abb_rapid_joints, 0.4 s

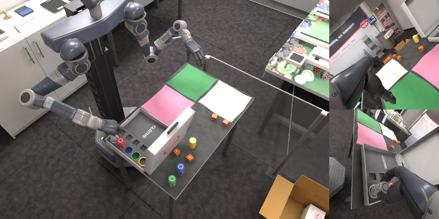R joints 104 67 -103 115 90 -61 -48, 336 -281 97, 0 0 -100, 58 82 0, 31, tips 16 24 124, 24 68 125, 6 72 125, -10 42 56, -22 42 51. L joints 76 20 -27 119 57 -94 -35, 407 360 203, 32 -9 -94, -91 24 -34, 96, tips 15 12 123, 21 -106 124, 4 -106 125, -13 -107 122, -28 -104 102. Torso joints 597. Base. Camera 1052 -637 1284, -40 45 -80, 76 65 -2
T_ROB_R: MoveAbsJ [103.8,66.6,-103.4,115.2,89.6,-61.4,-47.5], vmax, fine, tool0;
T_ROB_R: g_MoveTo 30.8;
T_ROB_R: Set_thumb [15.5,24.0,124.3];
T_ROB_R: Set_index [24.0,68.0,125.3];
T_ROB_R: Set_middle [6.3,71.6,125.5];
T_ROB_R: Set_ring [-10.0,42.1,56.2];
T_ROB_R: Set_little [-21.9,41.9,51.0];
T_ROB_L: MoveAbsJ [76.3,19.9,-26.8,119.0,57.3,-94.4,-35.4], vmax, fine, tool0;
T_ROB_L: g_MoveTo 96.0;
T_ROB_L: Set_thumb [15.0,12.0,123.1];
T_ROB_L: Set_index [21.1,-105.7,124.2];
T_ROB_L: Set_middle [4.0,-106.2,125.3];
T_ROB_L: Set_ring [-12.5,-106.9,121.5];
T_ROB_L: Set_little [-28.2,-104.4,102.2];
Set_torso [597.4];
Set_base [0.0,0.0,0.0];

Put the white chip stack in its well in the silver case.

T_ROB_R: MoveAbsJ [104.7,65.9,-105.0,115.8,87.3,-60.2,-47.8], vmax, fine, tool0;
T_ROB_R: g_MoveTo 15.8;
T_ROB_R: Set_thumb [17.2,44.8,118.4];
T_ROB_R: Set_index [22.5,57.4,122.2];
T_ROB_R: Set_middle [6.0,61.7,122.5];
T_ROB_R: Set_ring [-10.2,42.3,56.0];
T_ROB_R: Set_little [-21.6,41.9,50.9];
